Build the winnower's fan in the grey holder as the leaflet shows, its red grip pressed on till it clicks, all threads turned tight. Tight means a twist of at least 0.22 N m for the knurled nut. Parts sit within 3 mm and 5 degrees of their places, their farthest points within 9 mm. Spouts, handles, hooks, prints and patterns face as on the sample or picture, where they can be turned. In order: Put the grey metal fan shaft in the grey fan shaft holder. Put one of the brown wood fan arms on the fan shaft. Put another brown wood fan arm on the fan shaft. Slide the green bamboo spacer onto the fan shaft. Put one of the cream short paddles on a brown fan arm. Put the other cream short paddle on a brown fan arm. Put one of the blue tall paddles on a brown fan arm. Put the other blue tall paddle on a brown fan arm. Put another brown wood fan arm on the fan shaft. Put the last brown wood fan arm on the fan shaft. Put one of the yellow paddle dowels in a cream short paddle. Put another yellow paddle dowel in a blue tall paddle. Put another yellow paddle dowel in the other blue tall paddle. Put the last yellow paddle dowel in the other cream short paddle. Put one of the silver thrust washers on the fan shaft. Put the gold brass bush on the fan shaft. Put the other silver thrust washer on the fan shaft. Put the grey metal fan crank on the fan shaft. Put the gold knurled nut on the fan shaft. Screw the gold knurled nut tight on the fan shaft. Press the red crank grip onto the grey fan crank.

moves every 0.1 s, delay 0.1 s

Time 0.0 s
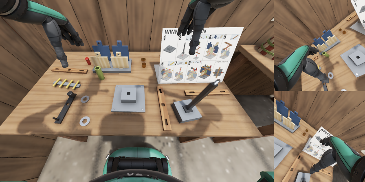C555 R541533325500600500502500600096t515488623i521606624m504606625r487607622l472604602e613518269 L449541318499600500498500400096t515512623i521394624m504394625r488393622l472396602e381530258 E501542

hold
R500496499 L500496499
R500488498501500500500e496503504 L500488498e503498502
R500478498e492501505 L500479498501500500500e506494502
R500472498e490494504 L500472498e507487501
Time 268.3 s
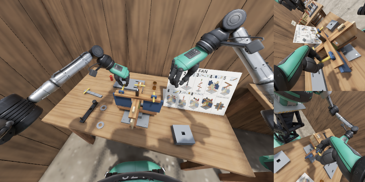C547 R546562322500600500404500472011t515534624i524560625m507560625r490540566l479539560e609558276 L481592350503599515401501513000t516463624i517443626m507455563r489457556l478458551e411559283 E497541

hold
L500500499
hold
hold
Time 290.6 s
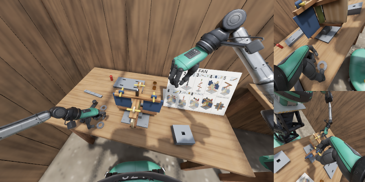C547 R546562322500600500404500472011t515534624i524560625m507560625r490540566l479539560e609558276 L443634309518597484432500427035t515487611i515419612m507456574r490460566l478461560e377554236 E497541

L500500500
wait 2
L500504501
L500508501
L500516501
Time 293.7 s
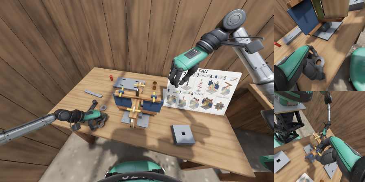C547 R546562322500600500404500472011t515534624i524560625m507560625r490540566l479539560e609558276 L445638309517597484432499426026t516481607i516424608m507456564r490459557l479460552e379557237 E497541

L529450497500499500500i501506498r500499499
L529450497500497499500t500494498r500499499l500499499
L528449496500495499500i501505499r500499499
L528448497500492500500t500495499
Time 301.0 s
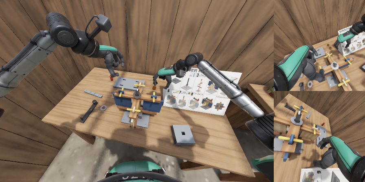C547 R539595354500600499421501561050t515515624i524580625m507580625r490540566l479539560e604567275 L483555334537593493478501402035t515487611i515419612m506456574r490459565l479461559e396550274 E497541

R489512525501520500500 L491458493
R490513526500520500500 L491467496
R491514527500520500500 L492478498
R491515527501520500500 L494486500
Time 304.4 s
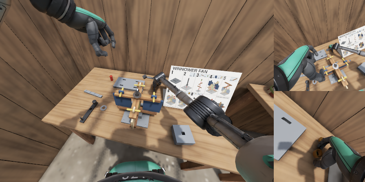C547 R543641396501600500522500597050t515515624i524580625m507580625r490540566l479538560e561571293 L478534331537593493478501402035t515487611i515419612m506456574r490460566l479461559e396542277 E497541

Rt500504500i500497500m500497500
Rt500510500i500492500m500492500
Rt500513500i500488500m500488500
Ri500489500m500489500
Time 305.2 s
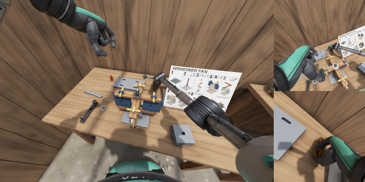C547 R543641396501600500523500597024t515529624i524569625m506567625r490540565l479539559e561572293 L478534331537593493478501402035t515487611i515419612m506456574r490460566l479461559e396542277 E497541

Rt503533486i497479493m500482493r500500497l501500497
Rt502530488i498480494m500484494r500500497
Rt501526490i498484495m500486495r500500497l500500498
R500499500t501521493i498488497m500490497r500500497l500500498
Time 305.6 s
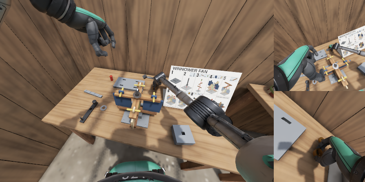C547 R543641396501600500523500597023t516530624i524568625m506567625r490540561l480539555e561572293 L478534331537593493478501402035t515487611i515419612m506456574r490460566l479461559e396542277 E497541

R500495500t501516495i498490497m500492497l500500498
R500489500t500513496i499492498m500493498r500501498l500501498
R497482498t500512497i499493498m500494498
R494476496t500511497r499501499l500501499
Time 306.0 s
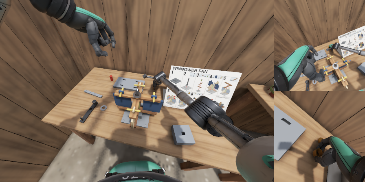C547 R543639396501600500523500597024t515529624i524568625m506567625r491540558l479539553e562572293 L478534331537593493478501402035t515487611i515419612m506456574r490460566l479461559e396542277 E497541

R489468493500497500500t501514496i498492498r499501499l500501499e518501497
R485461489500493500500t501516495i498491498m500493497e521500496
R481456485500489500500t502518495i498490498m500492497r500501499l500501499e522500495
R480452482500486500500t502519494i499489497m500491497r500502499e520498496
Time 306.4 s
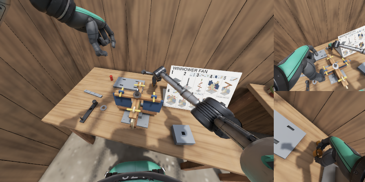C547 R539627393501600500518500598024t514528624i524568625m506567625r490541557l478541551e569572291 L478534331537593493478501402035t515487611i515419612m506456574r490460566l479461559e396542277 E497541

R480452478500484500500
R480452476499483500500
R481455473499482500500i498490497m500492497
R481455471499481501500t501518494
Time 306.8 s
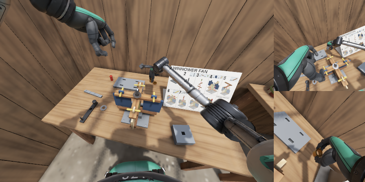C547 R530608385501600501498499600024t515528624i524567625m506567625r490543556l478541551e577572289 L478534331537593493478501402035t515487611i515419612m506456574r490460566l479461559e396542277 E497541

R482458468499481501500
R482459465499480500500
R482462462500480500500
R481464460500481500500e512493499
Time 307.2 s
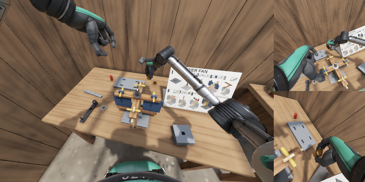C547 R523591372501600501472500596024t514528624i524567625m506567625r490543556l478541551e583570288 L478534331537593493478501402035t515487611i515419612m506456574r490460566l479461559e396542277 E497541

R481468458499481500500t502519494
R480470457499482500500
R479473456499482501500
R478476455499483501500
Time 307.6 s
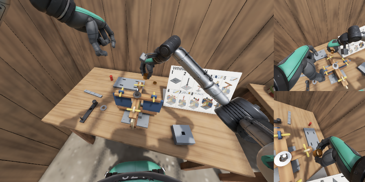C547 R515578355501600501448499585024t514528624i524567625m506567625r490543556l478541551e587568288 L478534331537593493478501402035t515487611i515419612m506456574r490460566l479461559e396542277 E497541

R478481458499485500500
R479487463499488500500
R484495472499491500500
R489501481499494500500
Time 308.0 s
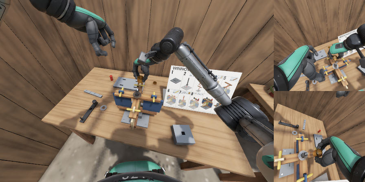C547 R506570339500600501431499573024t514528624i524567625m506567625r490543556l478541551e586567289 L478534331537593493478501402035t515487611i515419612m506456574r490460566l479461559e396541277 E497541

R494506490
R498507497
R500506500
hold
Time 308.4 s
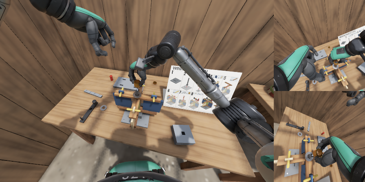C547 R503572333500600500427500569024t514528624i524567625m506567625r490543556l478541551e586569288 L478534331537593493478501402035t515487611i515419612m506456574r490460566l479461559e396542277 E497541

hold
hold
hold
R500504500501500501500
R501508499502499502500
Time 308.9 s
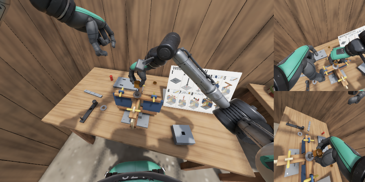C547 R503572333500600500428500569024t514528624i524567625m506567625r490543556l478541551e586569287 L478534331537593493478501402035t515487611i515419612m506456574r490460566l479461559e396541277 E497541

R501512499
R501514500501500502500
R500516500
R500516499
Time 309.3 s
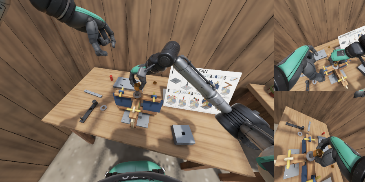C547 R503578334498600502427497568024t514528624i524567625m506567625r490543556l478541551e588572284 L478534331537593493478501402035t515487611i515419612m506456574r490460566l479461559e396541277 E497541

R500516499
R500516500
R500515500t503519494i498489497
R500514500
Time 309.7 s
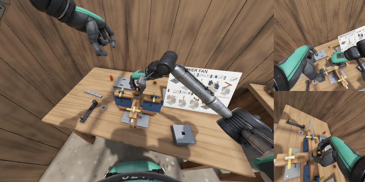C547 R503585333498600502427497568024t514528624i524567625m506567625r490543556l478541551e589574281 L478534331537593493478501402035t515487611i515419612m506456574r490460566l479461559e396541277 E497541

R500512500
R500509500
hold
R500501499
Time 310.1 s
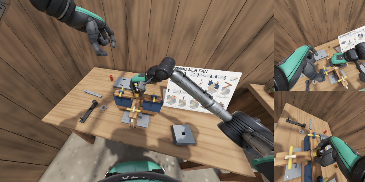C547 R503589334498600502427497568024t515528624i524567625m506567625r490543556l478541551e590576279 L478534331537593493478501402035t515487611i515419612m506456574r490460566l479461559e396541277 E497541

hold
hold
R500501500t502515496i499491498m500493498 L499504500
R500502500t501505499i500497499m500498499 L496510501e494503493
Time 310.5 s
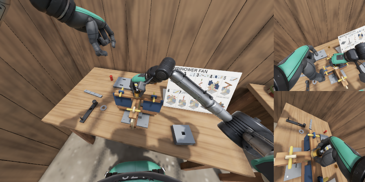C547 R503589333498600502427497568024t515528624i524568625m506567625r490543556l478541551e590576279 L478534331537593493478501402035t515487611i515419612m506456574r490460566l479461559e396542277 E497541

R500501500t500499500i500501500m500501500 L491519502e489507487
R500500500t500499500m500501500 L486527504
R500495500t500498500i499502500m500502500 L480537505
R500488500t500498500i500502500m500502500 L476543505
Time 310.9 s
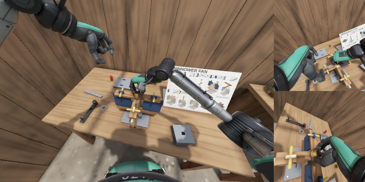C547 R503590334498600502427497568027t515526624i524569625m506568625r490543556l478541551e590576279 L473543332537593493478501402035t515487611i515419612m506456574r490460566l479461559e393545273 E497541

R499476499t500494500i500506500m500506500r500499501l500499501 L475547506500500501500
R498467496t500489500i500509500m500510500r500499502l501498503 L476548506500500502500
R500463492r500498506l501498505 L478548506501500503500
R504466487499501499500r500499504 L479549506501500503500
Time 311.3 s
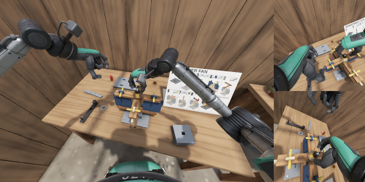C547 R503579333497600502427496568044t515518624i524577625m506577625r490542558l479540553e589574282 L464562334535593492478500402035t515487611i515419612m506456574r490460566l479461559e386551261 E497541

R513475484 L481550507501500503500
R525484483499502499500r500500502l500501503 L482551507500500503500e494505484
R539495483499502499500 L484551507500499503500
R549502485499503499500r500500502l500500503 L485551506501499503500
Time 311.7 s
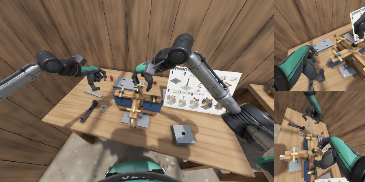C547 R510570326499600502429498570050t515515624i524579625m506579625r490541562l479540557e592570283 L456583337531595493478500403035t515487611i515419612m506456574r490460566l479461559e383554253 E497541

R555507487r500500502 L485551506501500503500
R555509488499502499500r500500502 L485551506501500503500
R548508489499502499500r500500502 L486552506501500503500
R540505490 L486552505501500503500
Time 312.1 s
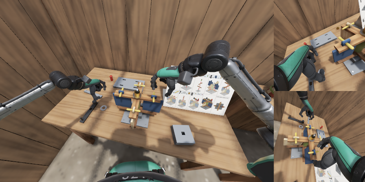C547 R532573321499600501431499572050t515514624i524579625m506579625r490541565l478539559e609568268 L449604340528596494478500403035t515487611i515419612m506456574r490460566l479461559e383558249 E497541

R528501492r500499501 L485551505501500503500
R517499494 L485549506
R507499497 L487544505500499502500
L489536504
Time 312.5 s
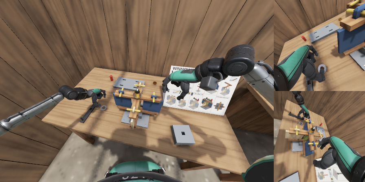C547 R542573318500600501431499573050t515514624i524579625m506579625r490540566l478539559e619562255 L443625342525597494477500403035t515487611i515419612m506456574r490460566l479461559e385564248 E497541

R500500500499500500500 L492524503
L495514501
L497506500501500501500
L499502500
